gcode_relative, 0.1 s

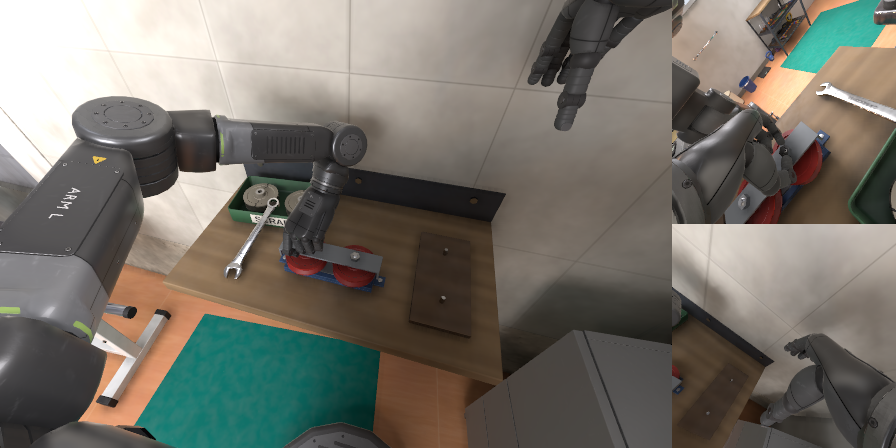R 473 -160 1264, 0 0 -100, 100 0 0, 96, tips 15 -12 123, 21 106 124, 4 106 125, -13 107 122, -28 104 102. L 427 156 944, 0 0 -100, 93 -37 0, 9, tips 18 -29 107, 18 -63 108, 7 -45 63, -10 -43 56, -22 -42 51. Base. Head 14 46. Camera 82 -3 1415, 66 18 -73, 24 -97 -2

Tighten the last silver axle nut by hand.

T2 G91 G1 X0.6 Y-0.2 Z0.6 A0.1 B0.0 C12.0 S16.0
T2 M100 (thumb) 0.0 0.4 -1.0
T2 M100 (index) 0.0 -0.9 -0.5
T2 M100 (middle) 0.0 0.5 2.6
T2 M100 (ring) 0.0 1.1 3.1
T2 M100 (little) 0.3 1.0 2.4
